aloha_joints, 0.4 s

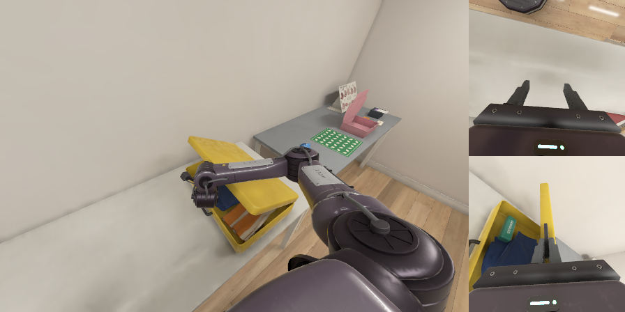R joints 65 41 -83 104 -78 -93 -70, 592 -247 319, 82 -48 -30, 1 -52 85, 8. L joints 55 84 -81 134 -63 -32 140, 346 299 206, 26 4 -96, -14 99 0, 70. Torso joints 866. Base. Head -35 40. Camera 126 -49 807, 63 -44 -64, -57 -82 0
[0.964, 1.467, -1.406, 2.334, -1.101, -0.559, 2.441, 0.63, 1.127, 0.724, -1.448, 1.810, -1.355, -1.627, -1.223, 0.07, 0.866, 0.000, 0.000, 0.000, -0.611, 0.698]

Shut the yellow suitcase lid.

[0.964, 1.472, -1.406, 2.338, -1.100, -0.559, 2.441, 0.63, 1.125, 0.616, -1.601, 1.696, -1.185, -1.714, -1.326, 0.07, 0.865, 0.000, 0.000, 0.000, -0.611, 0.698]
